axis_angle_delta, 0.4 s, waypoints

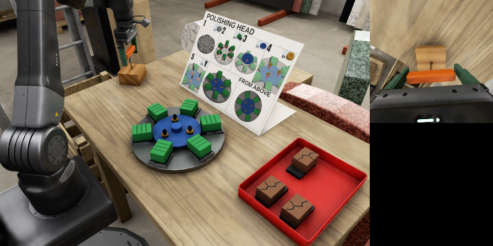R 523 363 111, -4 0 -100, -76 -65 3, 110. Base. Camera 67 -642 631, 44 63 -64, 79 -61 -6

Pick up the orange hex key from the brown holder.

position: 0.0 0.1 -0.2; gripper: 7.0
base: 0.0 0.0 0.0
